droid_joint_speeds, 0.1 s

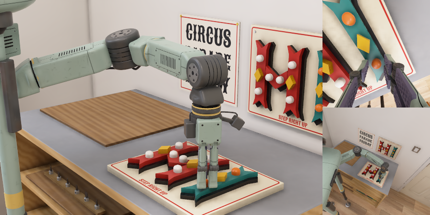R joints 50 104 93 78 75 90 -70, 234 -597 64, 0 0 -100, -84 -54 0, 33. Torso joints 616. Base. Camera -750 -963 556, 86 42 -30, 43 -90 -1

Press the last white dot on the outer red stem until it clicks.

[0.01, 0.06, -0.05, -0.04, -0.05, 0.07, 0.02, 0.73, 0.000, 0.000, 0.000, 0.00]
